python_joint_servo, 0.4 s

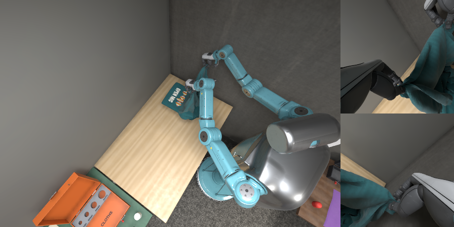R joints 65 16 -9 59 19 -83 -1, 662 -318 414, 0 0 -100, 100 0 0, 0, tips 15 28 124, 21 43 123, 4 44 124. L joints 73 -20 -38 49 7 -87 41, 595 -79 424, 0 0 -100, -100 1 0, 0, tips 16 -35 124, 22 -49 125, 4 -46 125. Torso joints 475. Base. Camera 256 446 1385, 30 -29 -91, -72 -69 -2
right.servo_j([1.136, 0.283, -0.163, 1.022, 0.325, -1.455, -0.011])
right.gripper.move(0.000)
right.move_thumb(0.015, 0.028, 0.124)
right.move_index(0.021, 0.043, 0.123)
right.move_middle(0.004, 0.044, 0.124)
left.servo_j([1.269, -0.355, -0.670, 0.855, 0.126, -1.522, 0.722])
left.gripper.move(0.000)
left.move_thumb(0.016, -0.035, 0.124)
left.move_index(0.022, -0.049, 0.125)
left.move_middle(0.004, -0.046, 0.125)
torso.move(0.475)
base.move(0.000, 0.000, 0.000)

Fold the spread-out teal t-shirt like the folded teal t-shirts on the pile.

right.servo_j([1.167, 0.302, -0.157, 1.115, 0.329, -1.560, 0.008])
right.move_thumb(0.020, 0.069, 0.105)
right.move_index(0.017, 0.021, 0.109)
right.move_middle(0.005, 0.033, 0.117)
left.servo_j([1.372, -0.308, -0.782, 0.908, 0.292, -1.579, 0.763])
left.move_thumb(0.021, -0.075, 0.102)
left.move_index(0.017, -0.020, 0.109)
left.move_middle(0.006, -0.033, 0.117)
